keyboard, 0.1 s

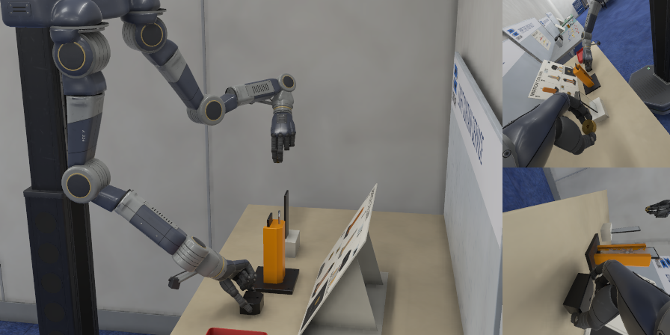R -11 845 1657, 63 76 -12, 19 0 98, 44, tips 16 6 124, 15 85 125, 6 45 63, -10 43 56, -22 42 50. L 76 618 2188, 0 100 0, 5 0 100, 21, tips 15 -28 124, 23 -64 125, 6 -64 125, -10 -43 56, -22 -42 51. Base. Camera 871, 0 29 96, 100 1 0

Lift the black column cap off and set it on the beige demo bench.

R> x15 L> x15
